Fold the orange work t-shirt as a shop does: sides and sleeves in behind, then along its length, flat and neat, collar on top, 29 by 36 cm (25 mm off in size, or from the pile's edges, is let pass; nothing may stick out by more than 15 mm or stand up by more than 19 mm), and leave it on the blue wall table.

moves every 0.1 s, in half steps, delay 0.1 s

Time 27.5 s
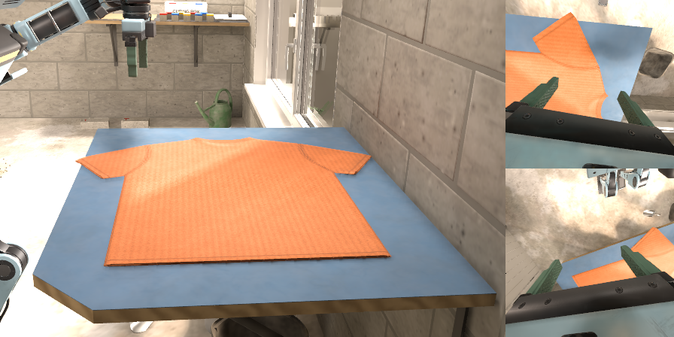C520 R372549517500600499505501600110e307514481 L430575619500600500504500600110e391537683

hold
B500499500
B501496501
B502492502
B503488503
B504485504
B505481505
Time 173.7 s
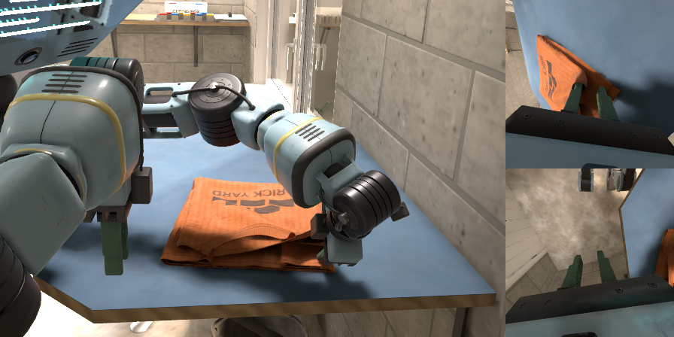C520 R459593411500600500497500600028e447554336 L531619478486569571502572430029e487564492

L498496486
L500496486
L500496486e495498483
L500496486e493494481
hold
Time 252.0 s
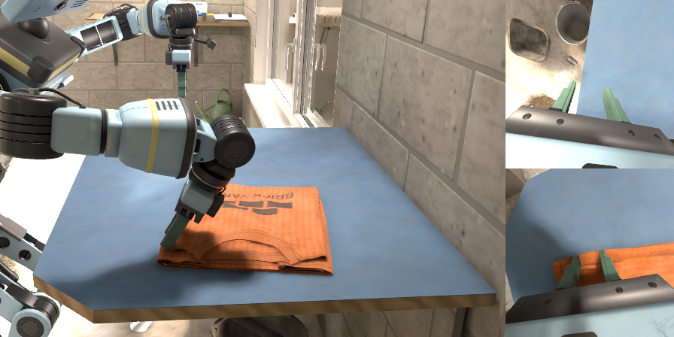C520 R463623484450587502505500600035e416566467 L452600667500600501506501400050e402558723

R508500501
R506500499
hold
hold
hold
hold
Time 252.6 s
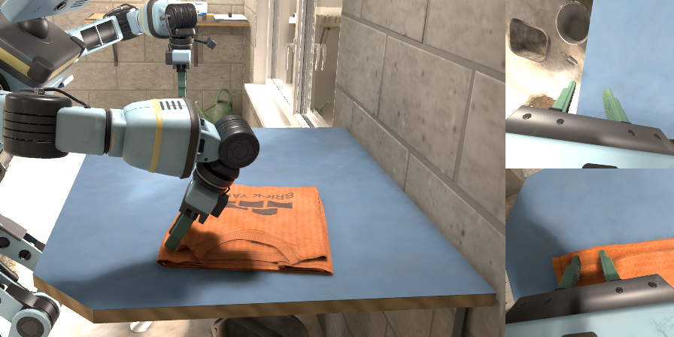C520 R465624484450587502505500600035e418566469 L452600667500600501506501400050e402558723

R498502500500498498500
R496502501
R492500501
R492498501
R490500500
R490500500
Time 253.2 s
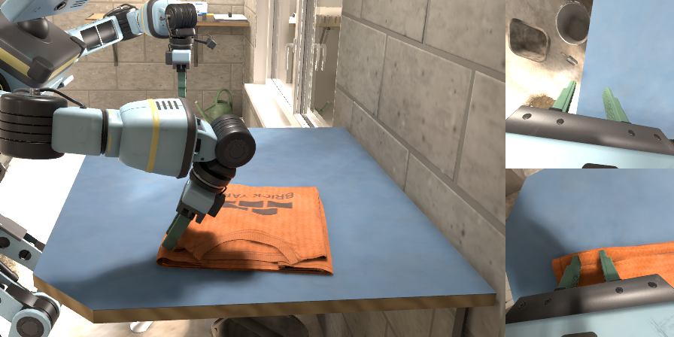C520 R464624484451587502504500600035e416566467 L452600667500600501506501400050e402558723

R490498500
R490498502
R492498501
hold
R498500500
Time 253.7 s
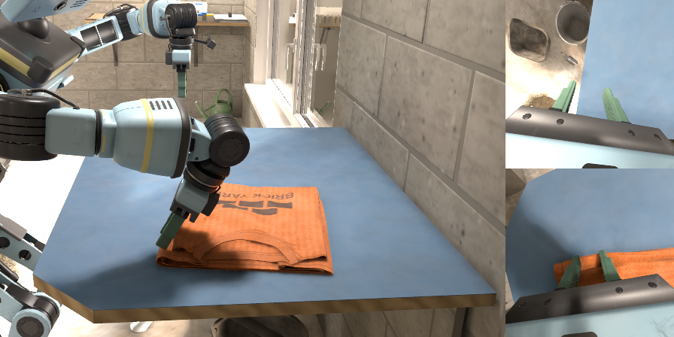C520 R461623485451587502504500600035e414566466 L452600667500600501506501400050e402558723

hold
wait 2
R500496498499502496510
R496490499500502490500
R490490500498502478500e459488472
R484492501499500470500e441490461
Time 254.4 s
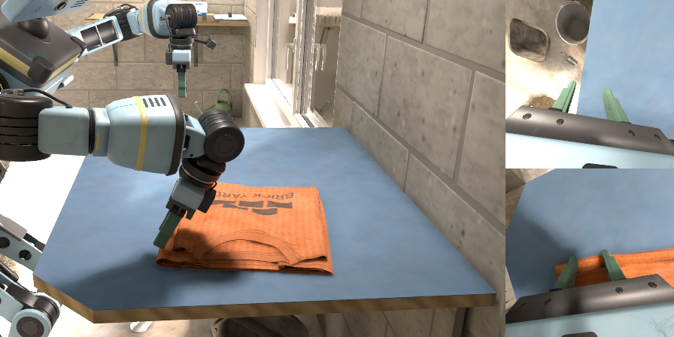C520 R460622484455590502505500600045e412565464 L452600667500600501506501400050e402558723

R480500499498500466500e432502456
R480508499498500466500e433512460
R486510500499500468500e438508468
R490514502499500472500
R494514501499500472500
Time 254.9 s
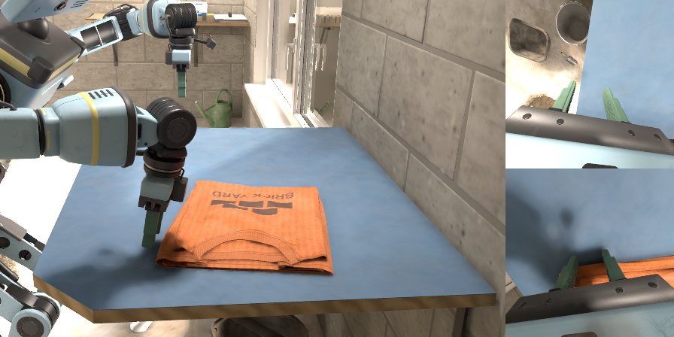C520 R456623484485599500505500600045e395565454 L452600667500600501506501400050e402558723

R496514501500500474500
R498510500499500484500
R502508500
R508506499
R510502500
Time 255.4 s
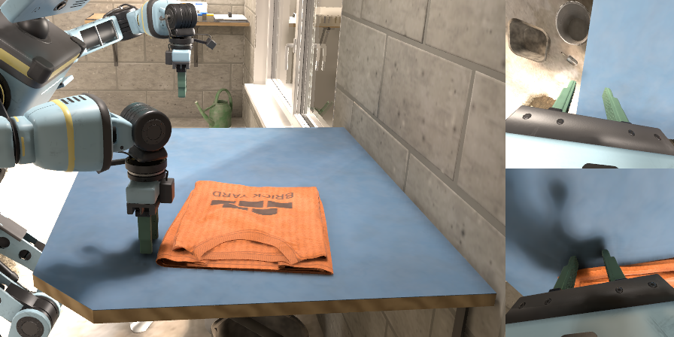C520 R456626485500600500505500600045e387568450 L452600667500600501506501400050e402558723

R510500500
R512498500
R512498500
R512496500
R512496498
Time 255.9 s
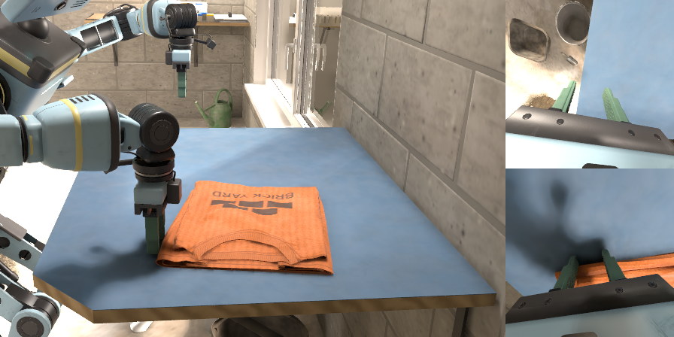C520 R459626484499600500505500600045e389568451 L452600667500600501506501400050e402558723

R510496498
R506498499
hold
hold
R502500502
R506498501502500498500
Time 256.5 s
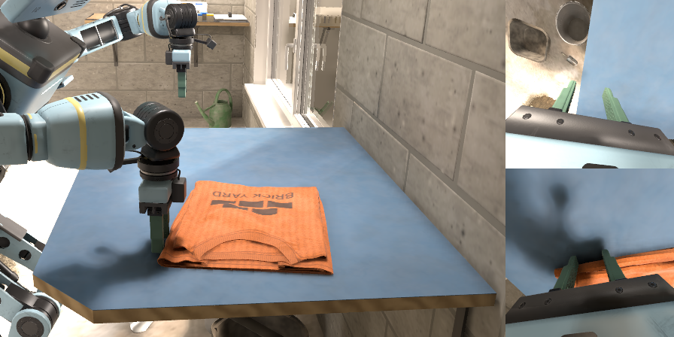C520 R460625484499600500505500600045e391567452 L452600667500600501506501400050e402558723

R508496501
R506496499
hold
hold
R496496501
